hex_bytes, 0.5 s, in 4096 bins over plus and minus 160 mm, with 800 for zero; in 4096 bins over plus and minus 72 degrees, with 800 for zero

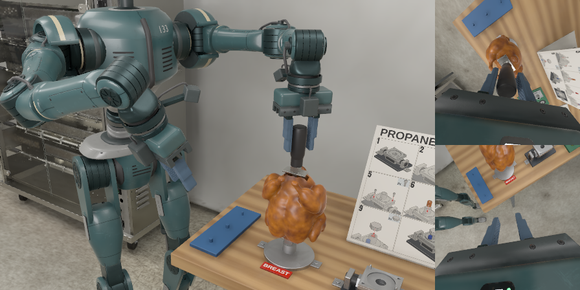R -59 338 672, 37 88 29, 62 0 -79, 34. L 177 344 846, 0 100 0, 98 0 21, 39. Base. Camera 1468, 0 38 93, 100 -1 0

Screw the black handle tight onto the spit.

800800800800800800B087FC7FF7FB7FC7F859C9F5800800800
